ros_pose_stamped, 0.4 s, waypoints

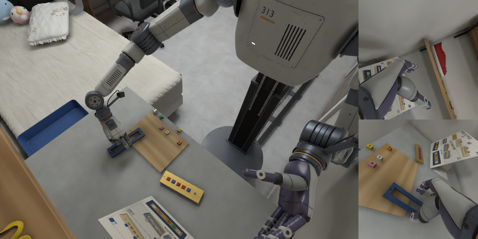R 543 -348 832, 0 0 -100, 17 99 0, 62, tips 15 8 124, 23 86 125, 6 85 125, -10 40 66, -21 39 59. L 525 191 1257, 79 -59 14, -61 -75 26, 96, tips 15 12 123, 21 -106 124, 4 -106 125, -13 -107 122, -28 -104 102. Base. Camera 652 135 1642, -37 -38 -85, -68 73 -3
right_pose: {position: {x: 0.5429, y: -0.3478, z: 0.8317}, orientation: {x: -0.085, y: -0.996, z: -0.001, w: 0.002}}
right_gripper: {position: 0.0625}
right_thumb: {thumb_x: 0.0150, thumb_y: 0.0082, thumb_z: 0.1243}
right_index: {index_x: 0.0233, index_y: 0.0860, index_z: 0.1254}
right_middle: {middle_x: 0.0060, middle_y: 0.0854, middle_z: 0.1249}
right_ring: {ring_x: -0.0099, ring_y: 0.0402, ring_z: 0.0658}
right_little: {little_x: -0.0214, little_y: 0.0392, little_z: 0.0594}
left_pose: {position: {x: 0.5255, y: 0.1914, z: 1.2570}, orientation: {x: 0.644, y: -0.121, z: 0.678, w: 0.332}}
left_gripper: {position: 0.0960}
left_thumb: {thumb_x: 0.0150, thumb_y: 0.0120, thumb_z: 0.1231}
left_index: {index_x: 0.0211, index_y: -0.1056, index_z: 0.1242}
left_middle: {middle_x: 0.0040, middle_y: -0.1062, middle_z: 0.1253}
left_ring: {ring_x: -0.0126, ring_y: -0.1069, ring_z: 0.1215}
left_little: {little_x: -0.0282, little_y: -0.1044, little_z: 0.1022}
base: {forward: 0.0000, left: 0.0000, turn_left: 0.000}

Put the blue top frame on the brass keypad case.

right_pose: {position: {x: 0.5428, y: -0.3472, z: 0.7991}, orientation: {x: -0.089, y: -0.996, z: 0.018, w: 0.002}}
right_gripper: {position: 0.0624}
right_thumb: {thumb_x: 0.0153, thumb_y: 0.0085, thumb_z: 0.1243}
right_index: {index_x: 0.0233, index_y: 0.0858, index_z: 0.1254}
right_middle: {middle_x: 0.0061, middle_y: 0.0852, middle_z: 0.1249}
right_ring: {ring_x: -0.0095, ring_y: 0.0402, ring_z: 0.0658}
right_little: {little_x: -0.0212, little_y: 0.0392, little_z: 0.0596}
base: {forward: -0.0001, left: 0.0000, turn_left: 0.000}
